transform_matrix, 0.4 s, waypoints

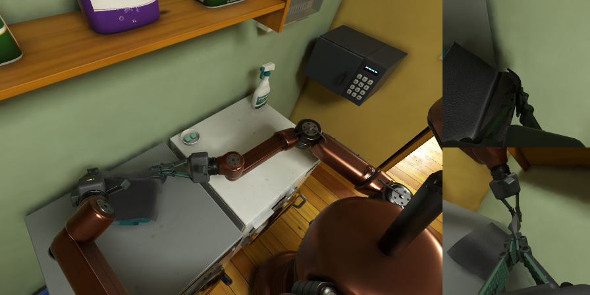R 738 365 188, 59 80 -10, 53 -29 79, 3. L 851 531 191, 84 -13 -52, 46 -32 83, 3. Camera 330 475 842, 42 -43 -80, -65 -76 7
right matrix: -0.611 0.531 0.587 0.738 0.517 -0.294 0.804 0.365 0.600 0.795 -0.095 0.188; gripper: 0.003
left matrix: 0.274 0.460 0.845 0.851 0.939 -0.316 -0.133 0.531 0.206 0.830 -0.518 0.191; gripper: 0.003

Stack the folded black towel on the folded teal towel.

right matrix: -0.688 0.443 0.575 0.695 0.585 -0.131 0.800 0.401 0.429 0.887 -0.169 0.133; gripper: 0.000
left matrix: 0.343 0.277 0.898 0.810 0.861 -0.475 -0.182 0.565 0.376 0.835 -0.401 0.138; gripper: 0.000
